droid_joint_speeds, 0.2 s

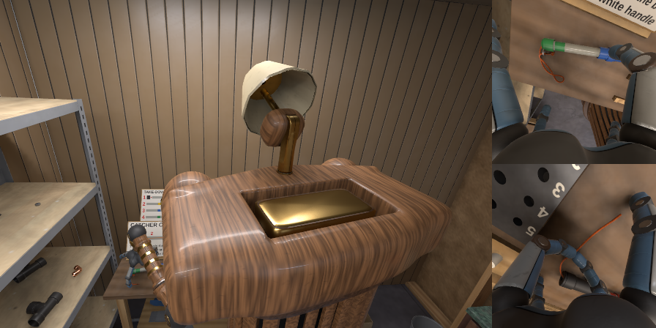R joints 68 38 -107 103 35 -90 -30, 535 -208 13, 0 0 -100, 29 96 0, 0, tips 0 -8 162, 125 0 172, 0 8 162, -125 0 172. L joints 37 8 -12 105 5 -103 117, 583 458 93, 17 1 -99, 75 -65 12, 170, tips 0 94 179, 146 0 158, 0 -96 179, -146 0 157. Torso joints 563. Base. Camera -453 298 1127, 86 -33 -39, -33 -94 5

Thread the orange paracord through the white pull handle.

[-0.04, 0.05, 0.14, 0.11, 0.09, -0.11, 0.00, 1.00, 0.000, 0.000, 0.000, -0.008, 0.000, 0.008, 0.000, 0.000, 0.000, 0.007, 0.000, 0.003, 0.00, 0.00, 0.00, 0.00, 0.00, 0.00, 0.00, 0.20, 0.000, -0.013, 0.000, 0.000, 0.000, 0.000, 0.000, 0.032, -0.001, 0.000, 0.000, 0.000, 0.000, 0.000, 0.000, 0.00]
